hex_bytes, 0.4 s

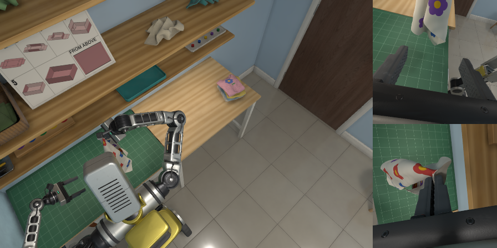R -422 1030 531, -61 79 9, -61 -53 59, 2. L -613 1254 357, 70 38 60, 65 0 -76, 77. Base. Camera 2303, -2 86 50, 100 3 0

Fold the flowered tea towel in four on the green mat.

800800800800800800FF18008008008008008004C2800800800
